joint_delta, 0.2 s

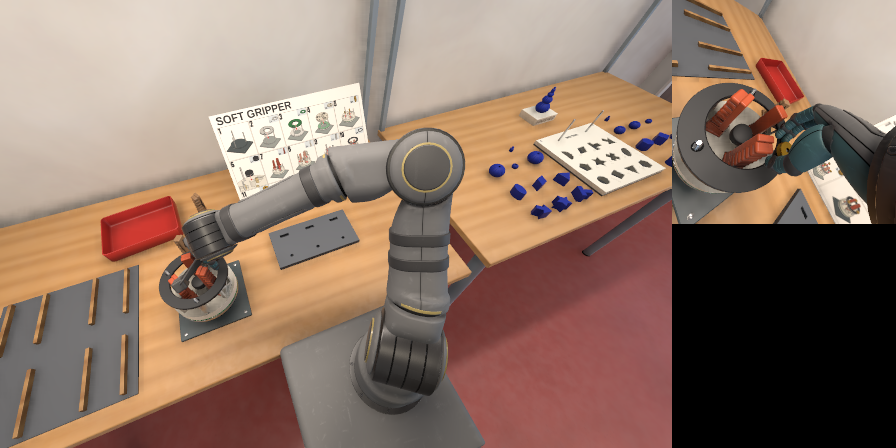R joints 36 41 93 124 -85 50 76, 385 273 130, 0 0 -100, 90 43 0, 28, tips 13 19 104, 20 58 105, 6 60 106. Torso joints 523. Base. Camera 8 132 663, 55 -23 -80, -38 -93 0

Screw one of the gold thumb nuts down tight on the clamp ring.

R572506533531503488477486t502502500i500500500m500498500 B500500500
